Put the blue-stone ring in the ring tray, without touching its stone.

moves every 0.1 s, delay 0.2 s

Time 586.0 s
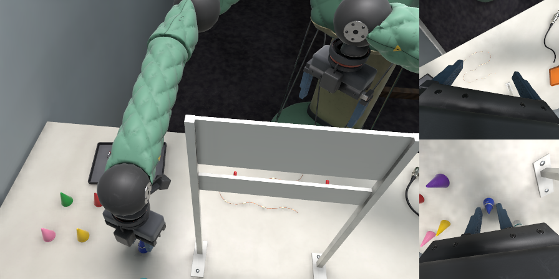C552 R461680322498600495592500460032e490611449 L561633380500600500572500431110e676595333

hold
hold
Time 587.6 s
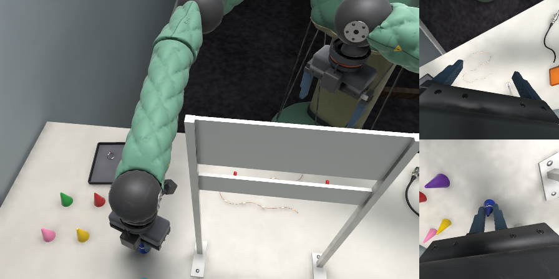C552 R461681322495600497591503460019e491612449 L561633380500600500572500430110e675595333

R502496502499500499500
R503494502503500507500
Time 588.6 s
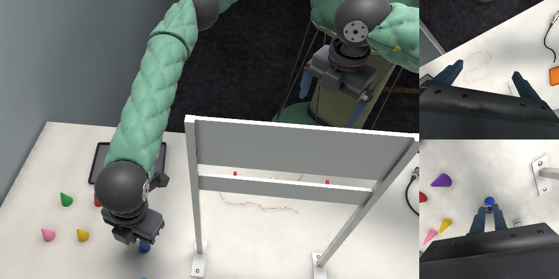C552 R461677322498600495591500459019e490609449 L561633380500600500572500431110e676595333

R500489503
R499479505
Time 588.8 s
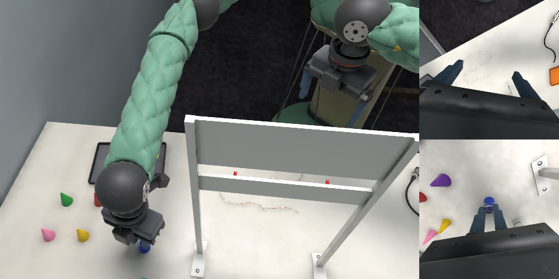C552 R461677322498600495591500460019e490609449 L561633380500600500572500431110e676595333

R493474514499501500500
R487477524
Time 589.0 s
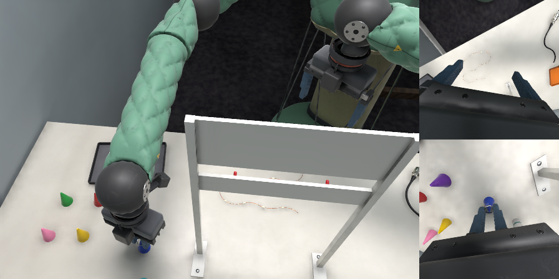C552 R461674322498600495591500459019e489608450 L561633380500600500572500431110e676595333

R479485536500502500500
R475493543
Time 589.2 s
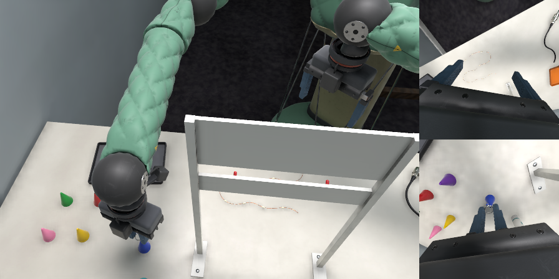C552 R459669325498600495591500459019e483605456 L561633380500600500572500430110e675595333

R473498545500501499500
R473499545500502499500
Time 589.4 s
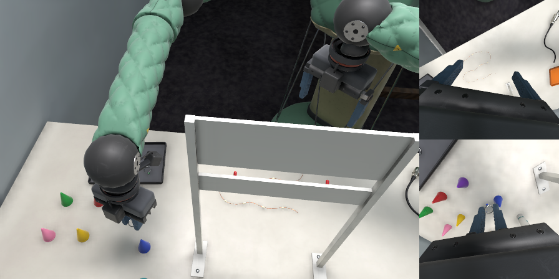C552 R456667331497600495591500458019e478605460 L561632380500600500572500431110e675595333

R473499546
R474499545500501500500
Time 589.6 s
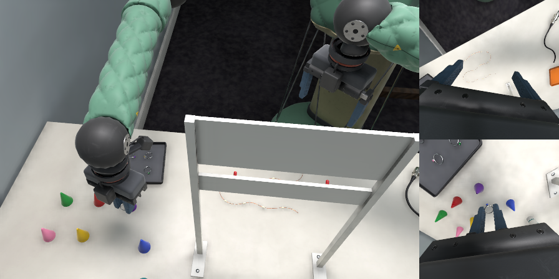C552 R450667340497600495590500457019e470605469 L561632380500600500572500431110e676595333

R474499546500501500500
R474502545500502500500
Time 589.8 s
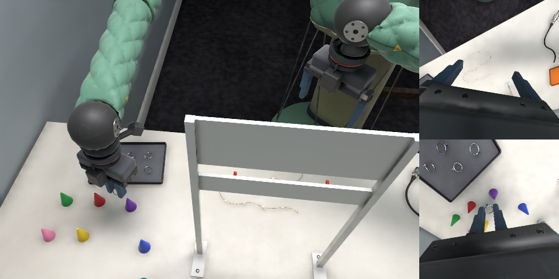C552 R443667352498600495590500456019e461605484 L561633380500600500572500431110e676595333

R478510538
R483519529
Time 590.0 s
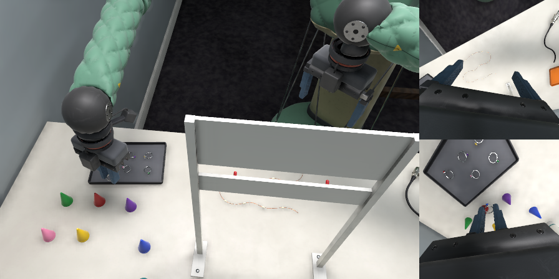C552 R437667361497600494589500455019e456605493 L561632380500600500572500430110e676595333

R491523517500501500500
R495521508
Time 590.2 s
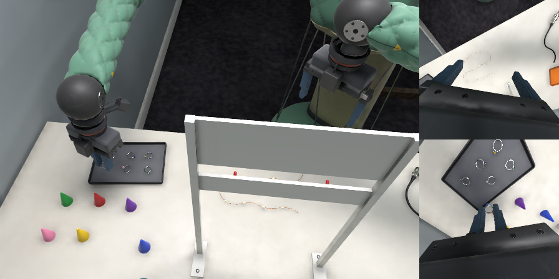C552 R433669367497600494589500454019e454606497 L561632380500600500572500430110e676595333

R499514503
R500507502
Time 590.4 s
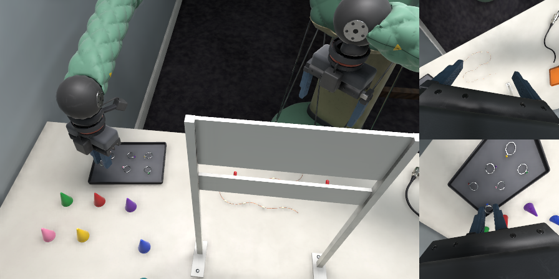C552 R431676372497600494588500453019e453609500 L561633380500600500572500431110e676595333

R501502502500500500500
hold
